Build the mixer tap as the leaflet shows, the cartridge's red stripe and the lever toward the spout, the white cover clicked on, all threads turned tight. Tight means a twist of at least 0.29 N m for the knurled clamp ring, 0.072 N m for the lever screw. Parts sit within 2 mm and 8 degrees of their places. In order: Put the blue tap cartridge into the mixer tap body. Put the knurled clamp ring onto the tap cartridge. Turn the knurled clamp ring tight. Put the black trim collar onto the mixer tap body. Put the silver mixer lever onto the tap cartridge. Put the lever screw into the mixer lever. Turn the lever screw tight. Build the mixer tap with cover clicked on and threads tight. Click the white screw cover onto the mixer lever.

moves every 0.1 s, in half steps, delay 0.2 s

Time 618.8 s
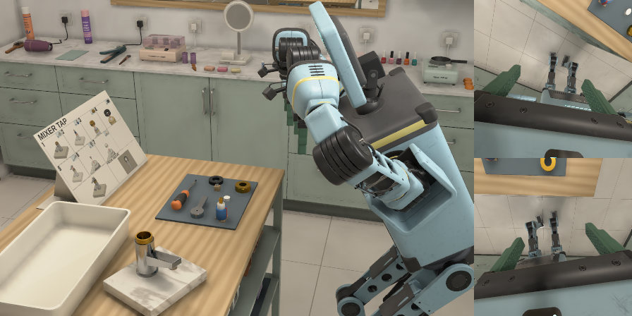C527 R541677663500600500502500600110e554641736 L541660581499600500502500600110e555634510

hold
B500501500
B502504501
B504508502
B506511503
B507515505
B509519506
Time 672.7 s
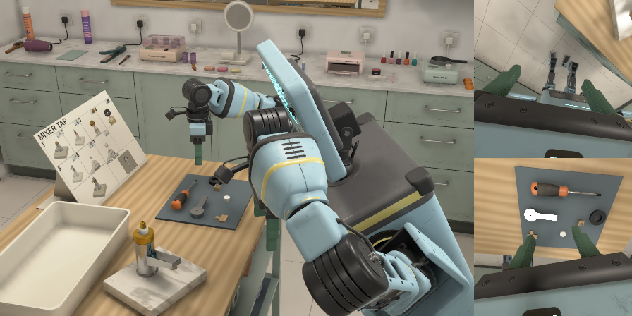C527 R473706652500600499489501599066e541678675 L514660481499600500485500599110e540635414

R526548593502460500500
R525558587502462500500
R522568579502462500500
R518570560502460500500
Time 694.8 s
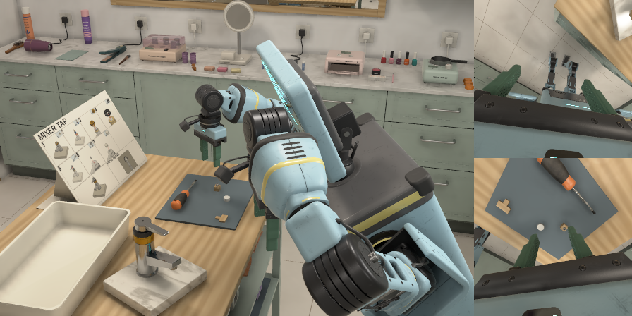C527 R481716660500600500431500573053e552684677 L514660481499600500485500599110e539635414

hold
hold
hold
R502502502500498500500
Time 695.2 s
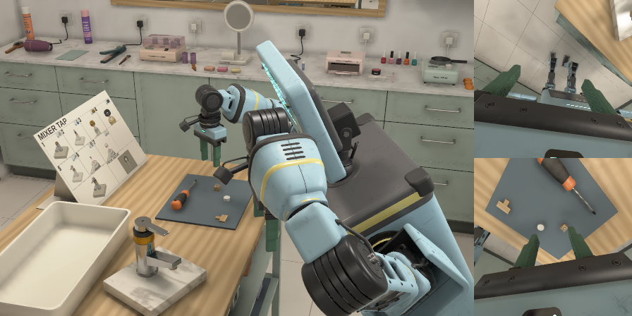C527 R480712656500600500437500578053e549682676 L513660481499600500485500599110e539635414

R505518515500490500500
R509534531500482500500
R514542540500478500500
R514546538500476500500
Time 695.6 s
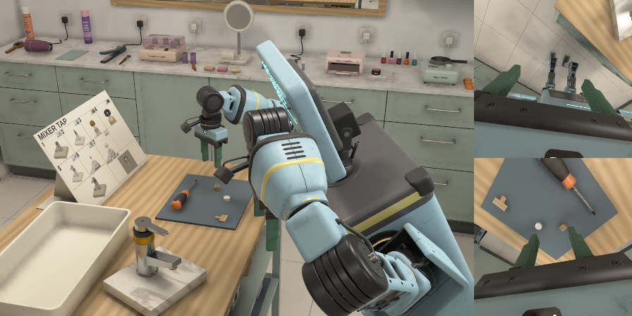C527 R481716659500600500432500573053e552684677 L514660481499600500485500599110e539635414

R511554531502470500500
R500500500500500500500
hold
hold
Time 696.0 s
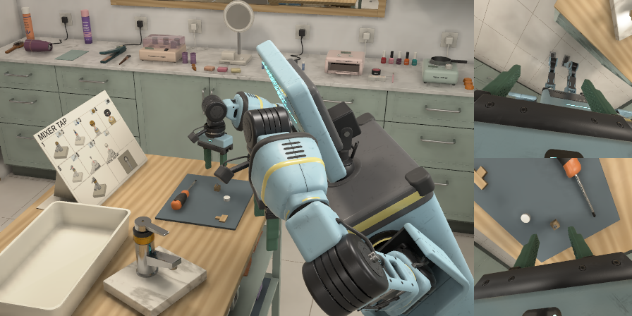C527 R483723665501600500423501564053e556685677 L514660481499600500485500599110e539635414

hold
hold
R500506502500498500500
R505530511500482500500
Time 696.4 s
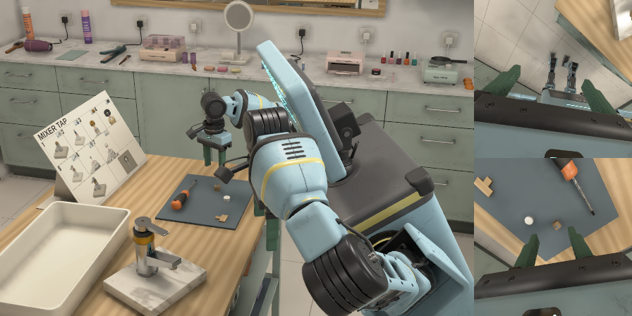C527 R483721664500600500425500566053e556684677 L514660481499600500485500599110e539635414

R508556521502468500500
R506554519502470500500
R503536508500478500500
R500516500500488500500
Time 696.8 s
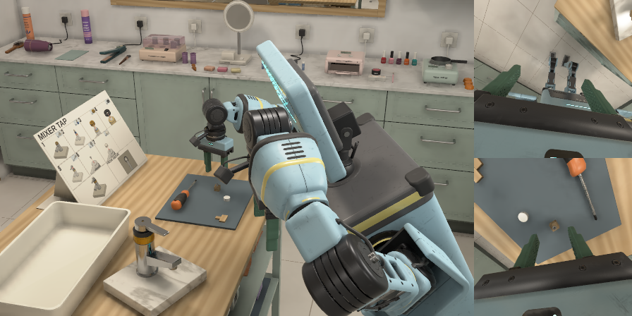C527 R484730667501600500415500552053e559685677 L514660481499600500485500599110e539635414

hold
R500500500
hold
R500502502500500500471 L500502498
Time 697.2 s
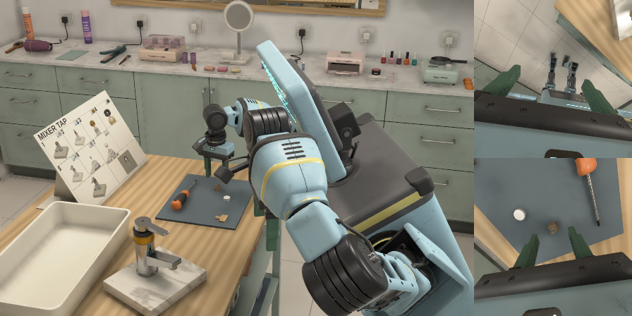C527 R484732667501600500412500548053e559685677 L514660481499600500485500599110e539635414

R500508502 L501508490
R502514502 L504514480
R502520502500500502500 L505524468
R500524502e506508499 L506530460
R500522502 L506528464
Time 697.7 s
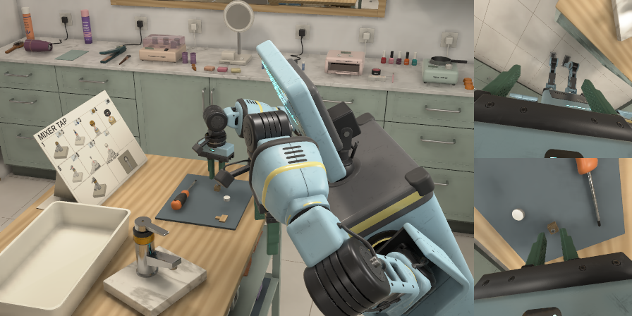C527 R484734667501600500412500547024e560685677 L514662478499600500485500599110e541638410

R500516500 L505520474
hold
L500502496
L500500500
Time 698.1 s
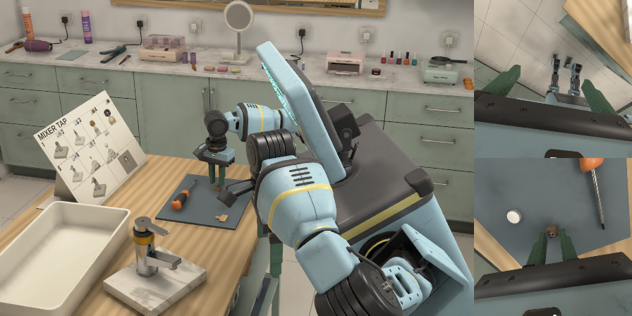C527 R484738668500600500412500547024e560686677 L515668471499600500485499599110e544643405

hold
R500500500500500500477
hold
hold
hold
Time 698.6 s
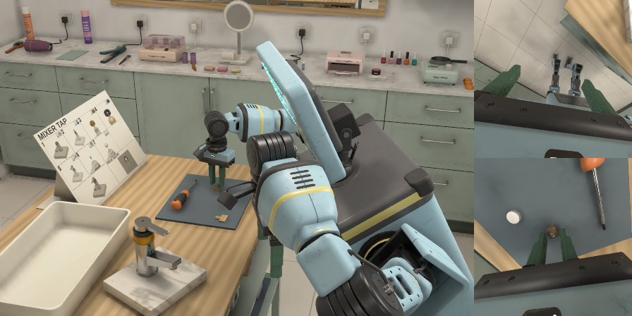C527 R484738668500600500412500547012e560686677 L515668471499600500485500599110e544643405

R500498500
R500484500
R500464498500498500500
R497436490500488500500
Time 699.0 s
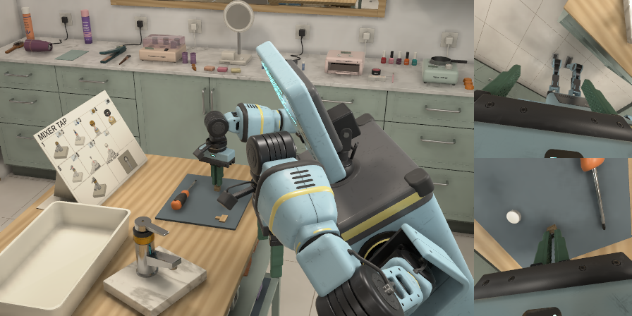C527 R484737668500600500412500547007e560686677 L515668471499600500485500599110e544643405

R492416479500474500500
R486412460500458498500
R480416442500446498500
R473424427500440500500
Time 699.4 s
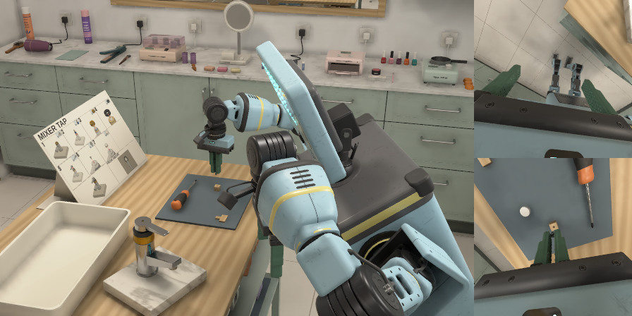C527 R482721663500600500405500530007e556684677 L515668471499600500485500599110e544643405

R471436416500440500500
R469446410500442500500
R468454406500442500500e426470476
R466460404500440500500e428464472
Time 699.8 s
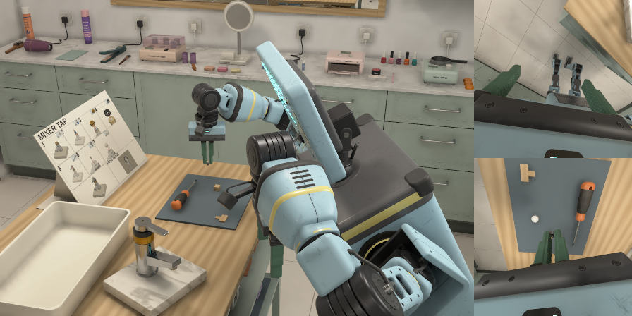C527 R476706646500600500401500486007e541679675 L515668471499600500485500599110e544643405

R466466402500440500500
R466470402500442500500
R464474402500442500500
R464478400498440500500
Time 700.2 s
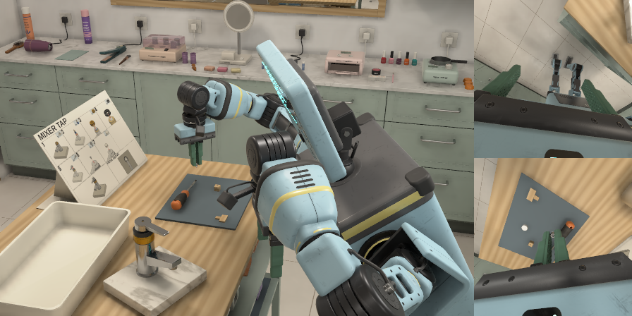C527 R468698625500600500417501444007e524672668 L515668471499600500485500599110e544643405

R464480398498440500500e431468447
R465484396500442500500e432466439
R462484398500442502500
R462488398500442502500
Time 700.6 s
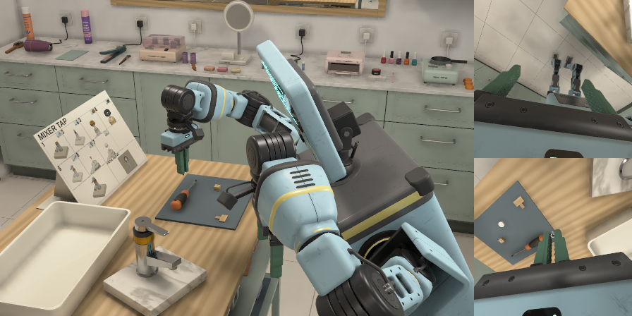C527 R460694603501600500450501414007e508665656 L515668471499600500485500599110e544643405

R462490398500442500500e446468424
R464494398500440500500e450466418
R464494398500440502500e453476415
R464498398498442502500e455490413
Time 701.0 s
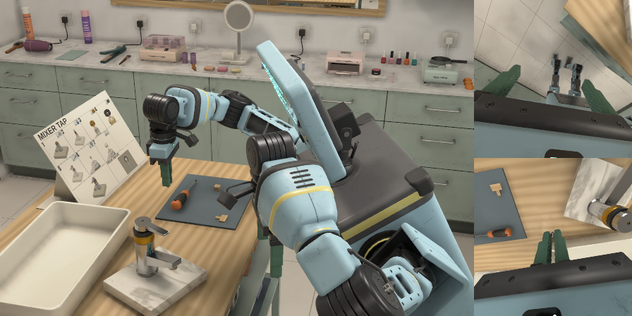C527 R451692580501600501493501400007e495659639 L515668471499600500485500599110e544643405

R464502400498442502500e459494409
R467504410500440502500e467498414
R473506427500442502500e475500427
R481508448500454502500
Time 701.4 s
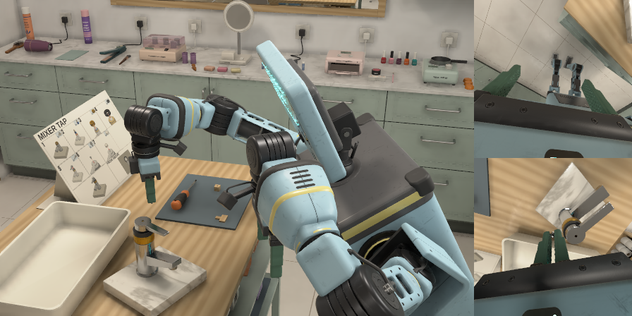C527 R443692559501600501537500407007e486657619 L515668471499600500485500599110e544643405

R489510469500468500500
R494506485500482500500
hold
hold
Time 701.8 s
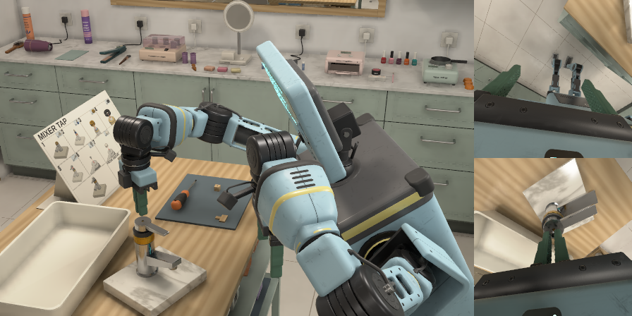C527 R440694551500600501560501420007e483658611 L515668471499600500485500599110e544643405

hold
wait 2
R502504502
R502510502
R502512500
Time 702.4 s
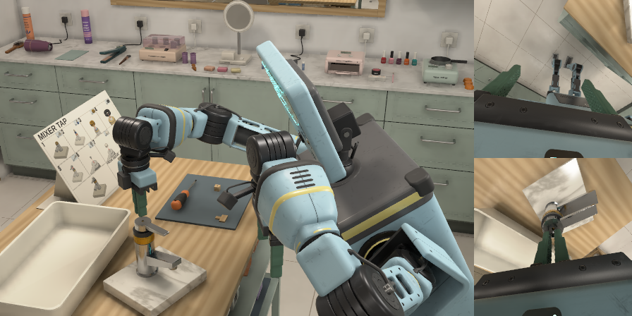C527 R440694551500600501560501420007e483658611 L515668471499600500485500599110e544643405

R502510500
R502510500
R500512502
R498512502
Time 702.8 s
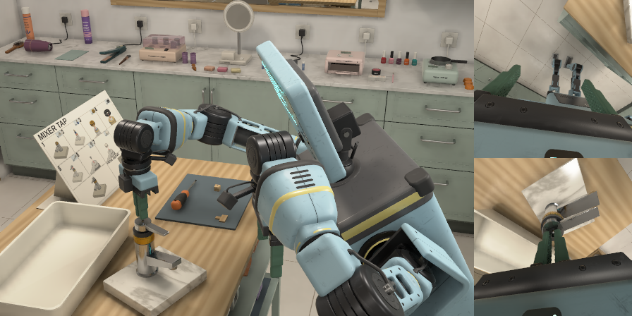C527 R441696551500600501560501420007e483659612 L515668471499600500485500599110e544643405

R498510500
R500506500
hold
R500506502500500500500
hold
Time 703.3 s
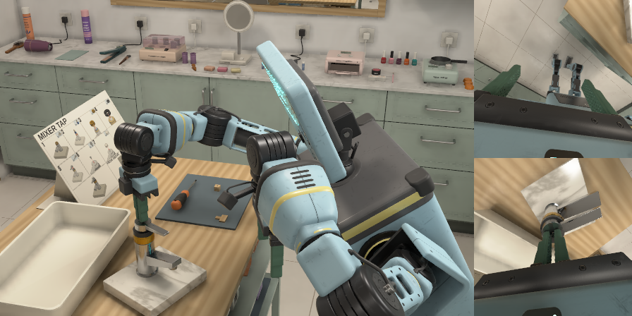C527 R441698551500600500560500420007e483660613 L515668471499600500485500599110e544643405

R500506502500512500500
R500506502500552500500e502494502
R500506502500590498500
R500504502500606498500
R500504500502608498500e504492500
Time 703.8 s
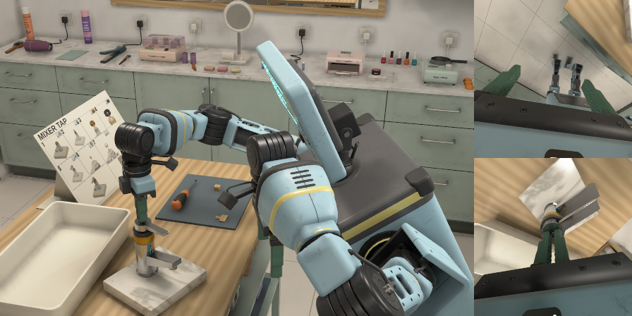C527 R441698551500600500528500404007e483659613 L515668471499600500485500599110e544643405

R500504500502608500500
R500504500500608500500e504490502
R500504500500608500500
R500504500500608498500e504490500
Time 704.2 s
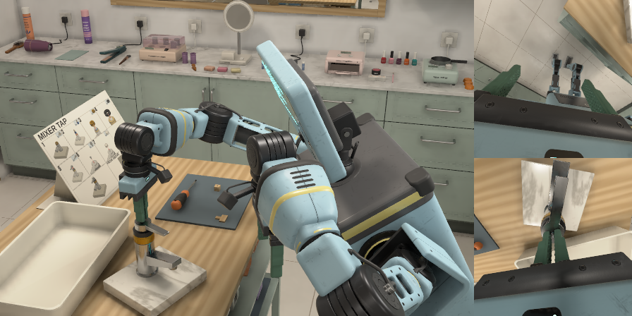C527 R441698551500600500450500413007e484657613 L515668471499600500485500599110e544643405

R500504500500608498500
R500504500500608498500e504486498
R500504500500606500500
R500504500500608500500
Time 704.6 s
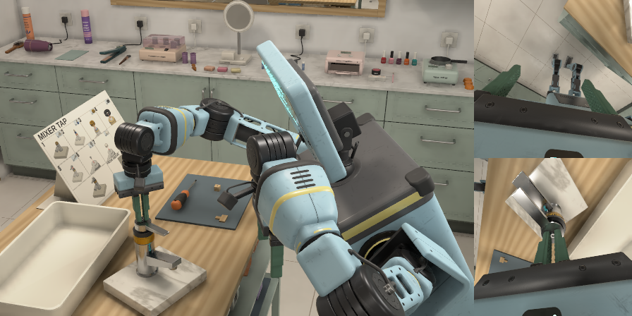C527 R441698551500600500403500476007e484655613 L515668471499600500485500599110e544643405

R500504500500608498500e504488498
R500504500500608498500
R500504500500606500500
R500504500500606500500e504486496
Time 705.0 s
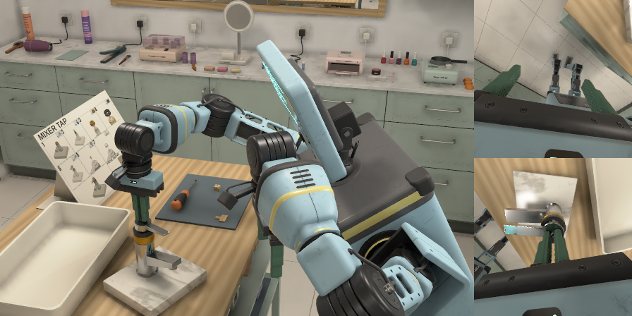C527 R441698551500600500415500553007e485652613 L515668471499600500485500599110e544642405

R500504500500608498500
R498504500500608498500e506484497
R498504500500608500500
R498504500500608500500
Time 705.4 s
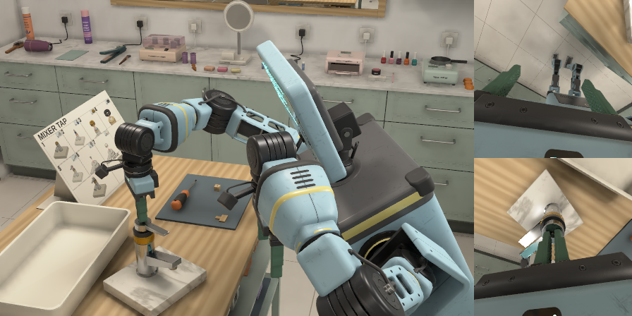C527 R441698551500600501479500598007e486649612 L515668471499600500485500599110e544642405

R498504500500608500500e507484495
R498504500500606500500
R498504500500606500500
R498504500500608500500e509480495
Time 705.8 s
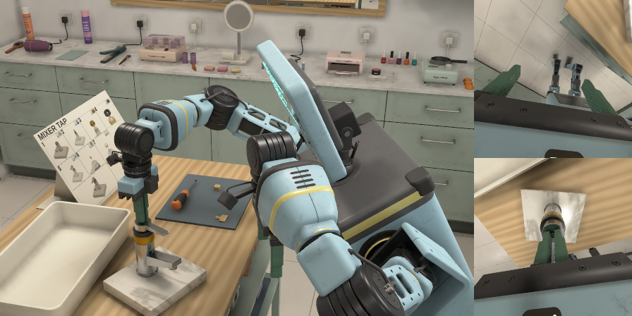C527 R441698551500600501556499583007e488646612 L515668471499600500485500599110e544643405

R498504500500608500500
R500504500500608500500
R500504500500606500500e511480493
R500504500500594500500
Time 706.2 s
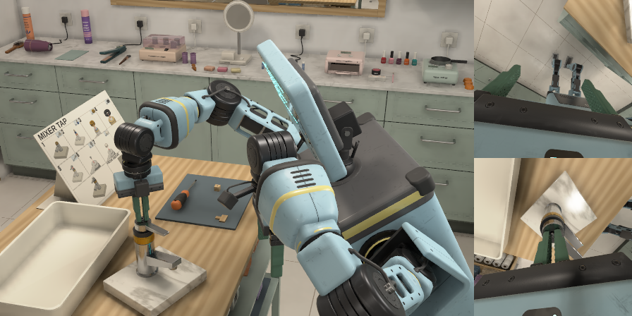C527 R441698551500600500599500517007e489642611 L515668471499600500485500599110e544642405

R500504500500554500500
hold
R500504500500502500500
hold
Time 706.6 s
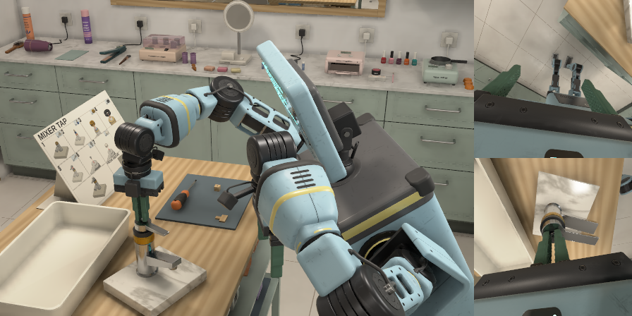C527 R441698551500600500596500473007e491640610 L515668471499600500485500599110e544643405

hold
R500500500500500500500
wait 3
R500502500502452500510
R500502500502408500508
